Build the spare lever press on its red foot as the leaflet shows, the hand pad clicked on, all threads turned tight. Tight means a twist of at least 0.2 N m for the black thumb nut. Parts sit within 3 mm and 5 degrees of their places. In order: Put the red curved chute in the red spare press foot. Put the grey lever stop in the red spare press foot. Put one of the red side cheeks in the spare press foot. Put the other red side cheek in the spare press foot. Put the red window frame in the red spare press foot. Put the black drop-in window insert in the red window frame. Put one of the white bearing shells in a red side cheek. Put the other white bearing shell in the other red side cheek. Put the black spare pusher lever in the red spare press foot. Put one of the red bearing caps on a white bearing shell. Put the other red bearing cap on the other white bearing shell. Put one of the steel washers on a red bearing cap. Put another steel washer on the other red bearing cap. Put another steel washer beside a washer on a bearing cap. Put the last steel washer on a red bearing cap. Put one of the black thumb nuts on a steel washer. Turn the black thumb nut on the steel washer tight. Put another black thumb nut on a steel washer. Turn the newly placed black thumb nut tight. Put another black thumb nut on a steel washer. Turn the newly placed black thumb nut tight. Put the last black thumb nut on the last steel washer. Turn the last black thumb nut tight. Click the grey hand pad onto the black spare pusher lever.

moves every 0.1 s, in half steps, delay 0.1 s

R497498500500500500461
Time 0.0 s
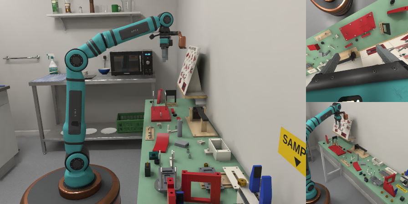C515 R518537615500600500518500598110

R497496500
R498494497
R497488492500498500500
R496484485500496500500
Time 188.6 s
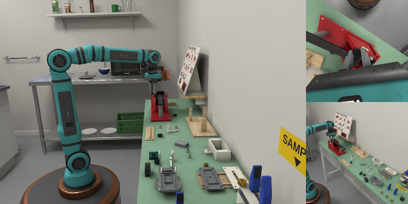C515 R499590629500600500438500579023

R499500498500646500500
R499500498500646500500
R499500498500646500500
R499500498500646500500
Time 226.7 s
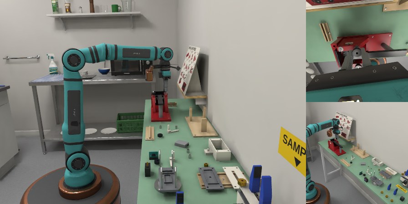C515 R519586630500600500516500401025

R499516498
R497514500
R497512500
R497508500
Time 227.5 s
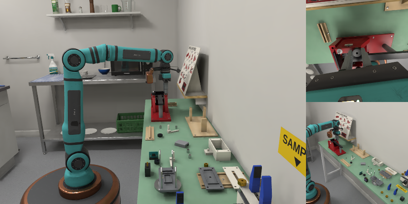C515 R519590630500600500515500401025

R499500498500622500500
R499500498502638499500
R499500498502642499500
R499500498502644499500
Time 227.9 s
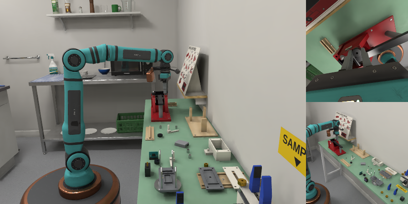C515 R519590630500600499464499407025

R499500498502646499500
R499500498502646499500
R499500498502646499500
R499500498502646499500
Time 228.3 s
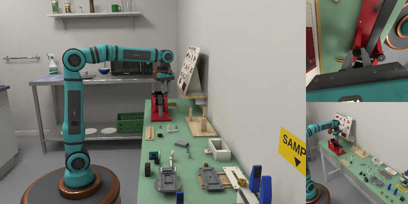C515 R519590630499600500409499459025

R499500498499646498500
R499500498499646498500
R499500498499644498500
R499500498500644497500
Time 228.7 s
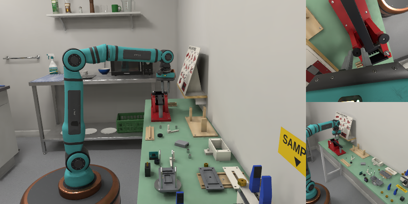C515 R519590630499600500407499536025

R499500498500644497500
R499500498499646498500
R499500498499646498500
R499500498499646498500
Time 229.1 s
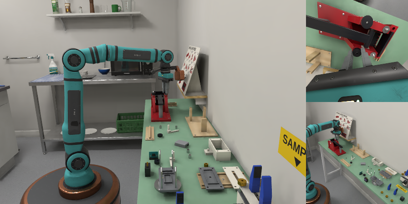C515 R519590630499600501459499591025

R499500498499646498500
R499500498499646498500
R499500498500646500500
R499500498500646500500
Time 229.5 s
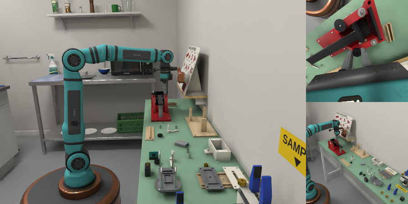C515 R519590630500600501545499589025

R499500498500644500500
R499500498500644500500
R499500498500644500500
R499500498500646500500
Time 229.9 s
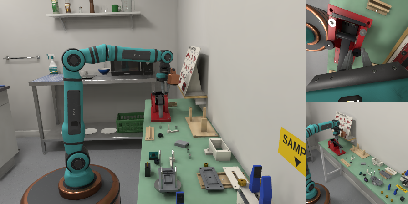C515 R519590630500600500595499532025

R499500498500646500500
R499500498500646500500
R499500498500646500500
R499500498500638500500
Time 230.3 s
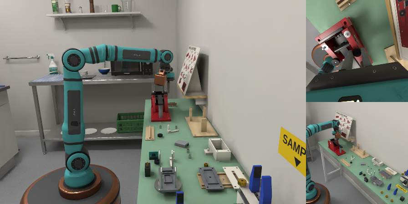C515 R519590630500600500590499456025

R499500498500602500500
hold
R499498498500526500500
hold
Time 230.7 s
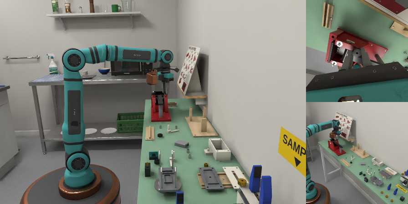C515 R519590630500600499557499418025

hold
hold
R499500498500458500510
R499500498500414500507
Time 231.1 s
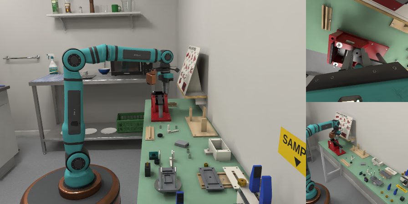C515 R519590630500600499554499416025

R499498498500376500500
R496496498500362500500
R496496498500358500500
R496496498500356500500
